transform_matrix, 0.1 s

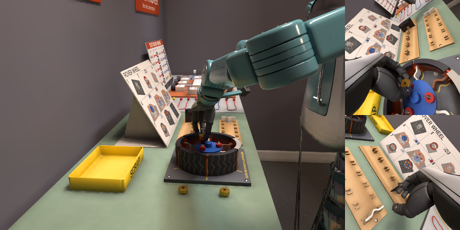R 381 -374 108, 0 0 -100, 94 34 0, 24, tips 15 27 124, 24 66 125, 6 66 125. L 448 25 77, -1 0 -100, -49 87 1, 16, tips 15 -31 124, 24 -62 126, 6 -62 125. Base. Camera 421 888 387, 13 -95 -27, -99 -13 -2
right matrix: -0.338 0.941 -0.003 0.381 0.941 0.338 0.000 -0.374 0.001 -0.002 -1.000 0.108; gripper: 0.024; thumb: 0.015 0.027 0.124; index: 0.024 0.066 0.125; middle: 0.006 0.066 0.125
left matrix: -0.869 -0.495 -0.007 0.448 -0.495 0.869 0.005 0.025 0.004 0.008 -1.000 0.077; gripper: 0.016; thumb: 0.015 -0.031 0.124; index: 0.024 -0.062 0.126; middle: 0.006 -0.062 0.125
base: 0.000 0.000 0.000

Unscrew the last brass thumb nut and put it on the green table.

right matrix: -0.338 0.941 -0.002 0.381 0.941 0.338 0.000 -0.374 0.001 -0.002 -1.000 0.108
left matrix: -0.602 -0.799 -0.008 0.448 -0.799 0.602 0.003 0.024 0.003 0.008 -1.000 0.077; gripper: 0.001; thumb: 0.017 -0.050 0.117; index: 0.022 -0.052 0.122; middle: 0.006 -0.053 0.121
